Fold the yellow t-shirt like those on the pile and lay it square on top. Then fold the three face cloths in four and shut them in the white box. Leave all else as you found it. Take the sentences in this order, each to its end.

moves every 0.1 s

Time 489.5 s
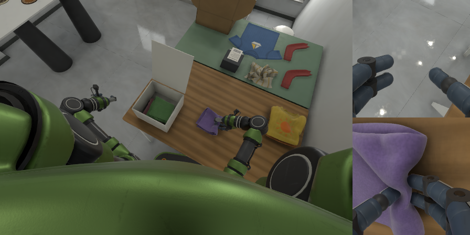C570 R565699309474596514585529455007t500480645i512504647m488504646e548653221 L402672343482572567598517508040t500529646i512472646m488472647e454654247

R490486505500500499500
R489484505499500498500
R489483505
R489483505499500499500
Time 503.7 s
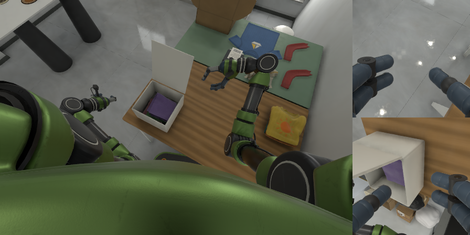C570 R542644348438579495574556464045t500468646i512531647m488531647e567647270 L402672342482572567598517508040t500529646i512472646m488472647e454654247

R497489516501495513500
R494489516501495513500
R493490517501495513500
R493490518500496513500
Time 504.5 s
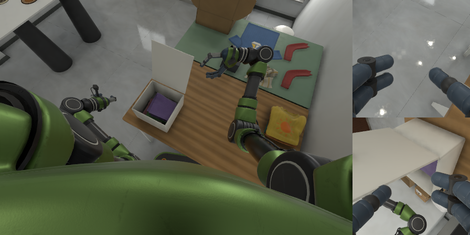C570 R537637361417555488556578471045t500468646i512531647m488531647e571641282 L402672342482572567598517508040t500529646i512472646m488472647e454654246

R491491519499499513500
R491491520499499513500
R490491519500500513500
R489491518500500512500
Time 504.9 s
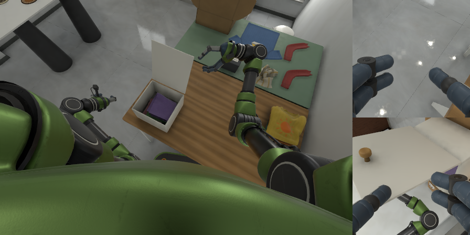C570 R534634369410541486543585471045t500468646i512531647m488531647e571637288 L402672342482572567598517508040t500529646i512472646m488472647e454654246

R487491517500500512500
R482491516500500511500
R476492515500499511500
R468493513500498511500
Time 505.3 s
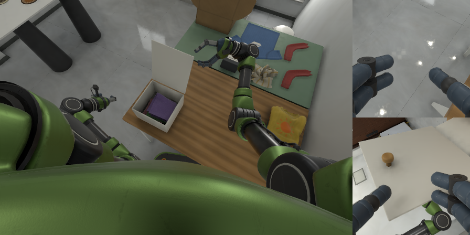C570 R528630375405528485531591471045t500468646i512531647m488531647e569634293 L402672342482572567598517508040t500529646i512472646m488472647e454654246

R464493511500498510500
R465494509500498509500
R470495506500498507500
R479497504500499505500
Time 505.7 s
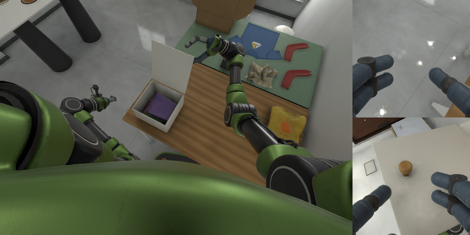C570 R516628378403517482521593472045t500468646i512531647m488531647e564631297 L402672342482572567598517508040t500529646i512472646m488472647e454654246

R486498501
R493499500
R497499499501500501500
hold
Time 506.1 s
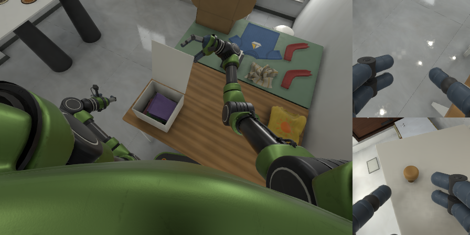C570 R512628379403515482519594472045t500468646i512531647m488531647e563630298 L402672342482572567598517508040t500529646i512472646m488472647e454654246

hold
hold
R500499498
R498499498
R494500497
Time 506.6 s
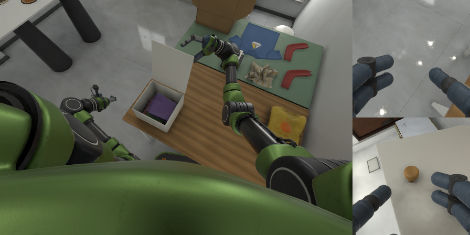C570 R511628379403514482519594472045t500468646i512531647m488531647e562630298 L402672342482572567598517508040t500529646i512472646m488472647e454654246

R491501497
R487501496
R484502495
R481502494
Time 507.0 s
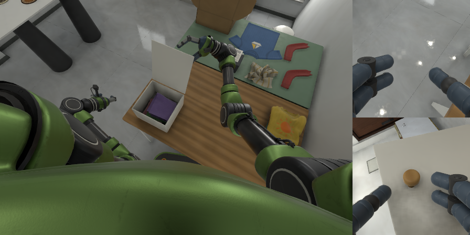C570 R506629378403514482519594472045t500468646i512531647m488531647e561631297 L402672342482572567598517508040t500529646i512472646m488472647e454654246

R481502495
R484501496
R487501496
R491501496
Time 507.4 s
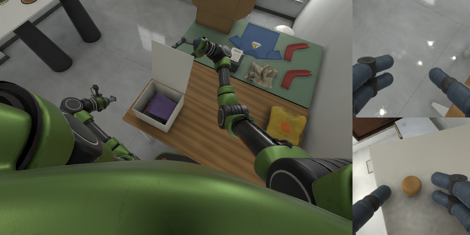C570 R501629377403514482519594472045t500468646i512531647m488531647e558632296 L402672342483572567598517508040t500529646i512472646m488472647e454654246

R495500497
hold
R499499499
hold
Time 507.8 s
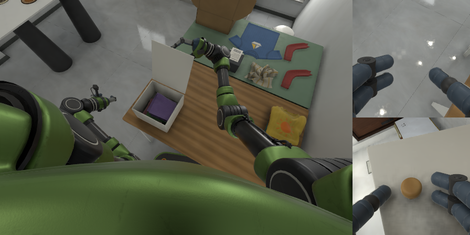C570 R500630377403514482519594472045t500468646i512531647m488531647e558633295 L402672342483572567598517508040t500529646i512472646m488472647e454654246

hold
hold
Rt500505500i500496500m500496500
Rt500506500i500495500m500495500
Rm500495500
